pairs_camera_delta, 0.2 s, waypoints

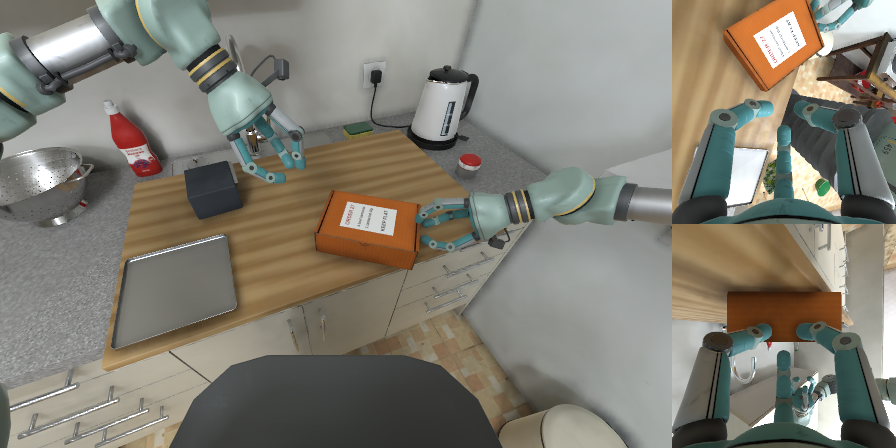R 191 6 575, -82 22 53, -47 29 -84, 34, tips 0 -25 147, 22 13 147, -22 12 147. L -80 -97 455, 51 65 56, 83 -19 -53, 28, tips 0 22 146, 19 -11 146, -19 -11 146. Base. Head 0 47. Camera 523, 0 -68 -73

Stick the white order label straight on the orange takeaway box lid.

R: position x=-2 y=+0 z=+0 grip=+1 index index_x=+0 index_y=+0 index_z=+0 middle middle_x=+0 middle_y=+0 middle_z=+0 | L: position x=+0 y=+0 z=+0 rotation rx=+0.0 ry=-0.1 rz=+0.0 grip=+1 thumb thumb_x=+0 thumb_y=+0 thumb_z=+0 index index_x=+0 index_y=+0 index_z=+0 middle middle_x=+0 middle_y=+0 middle_z=+0 | base forward=+0 left=+0 turn_left=+0.0 | head pan=-0.1 tilt=+0.0
